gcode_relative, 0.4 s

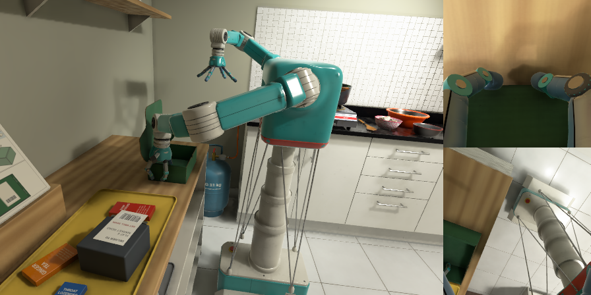R 351 -220 1141, 0 0 -100, -94 34 0, 126, tips 0 -105 99, 102 0 102, 0 104 100, -104 0 101. L 500 225 825, 9 3 -100, 68 73 8, 40, tips 0 27 123, 27 0 123, 0 -26 123, -26 0 122. Base. Camera 201 1055 1303, 7 -93 -37, -99 -10 7

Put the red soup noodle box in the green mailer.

T2 G91 G1 X-9.2 Y-2.8 Z38.7 A0.0 B0.0 C0.0 S39.6
T2 M100 (index) -1.1 0.0 -0.4
T2 M100 (middle) 0.0 0.9 0.8
